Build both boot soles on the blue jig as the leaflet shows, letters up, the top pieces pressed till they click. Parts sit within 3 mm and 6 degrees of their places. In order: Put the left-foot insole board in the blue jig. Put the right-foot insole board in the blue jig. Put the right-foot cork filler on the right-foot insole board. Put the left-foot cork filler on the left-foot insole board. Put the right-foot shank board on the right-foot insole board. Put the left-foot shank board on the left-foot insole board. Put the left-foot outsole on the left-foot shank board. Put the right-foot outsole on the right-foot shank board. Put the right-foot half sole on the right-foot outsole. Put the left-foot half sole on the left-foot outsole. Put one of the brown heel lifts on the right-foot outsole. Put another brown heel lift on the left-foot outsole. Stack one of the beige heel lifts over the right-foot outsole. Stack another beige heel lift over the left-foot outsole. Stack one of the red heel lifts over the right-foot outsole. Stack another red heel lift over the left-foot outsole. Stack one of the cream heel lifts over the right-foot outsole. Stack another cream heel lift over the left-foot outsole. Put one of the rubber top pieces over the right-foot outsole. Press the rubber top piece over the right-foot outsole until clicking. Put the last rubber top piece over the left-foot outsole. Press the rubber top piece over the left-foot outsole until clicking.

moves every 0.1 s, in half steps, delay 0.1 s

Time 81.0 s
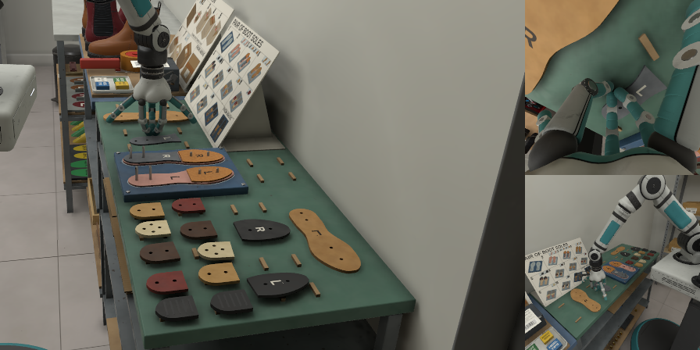C525 R438657644500600500517500401005t500490646i613463629m507508647r493508647l387463629e400516591

R503498486
R501498490
hold
hold
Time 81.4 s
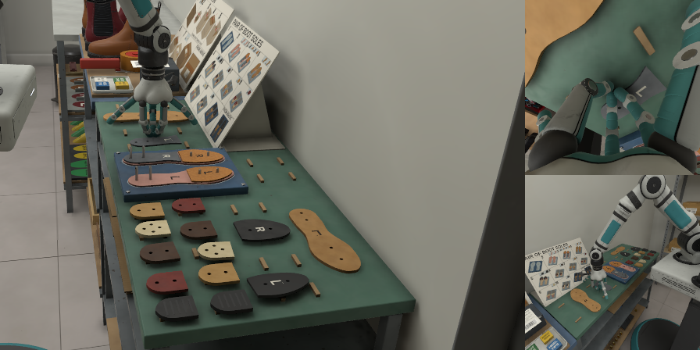C525 R439657642500600500517500401005t500490646i613463629m507508647r493508647l387463629e400515590

R499486499t500499500m500501500r501501500
R499474499500498500500t500495500m502504500r498504500
R497472497500486500500t500492500m504507500r496506499
R499476496500472500500t500489500m505509500r495508499
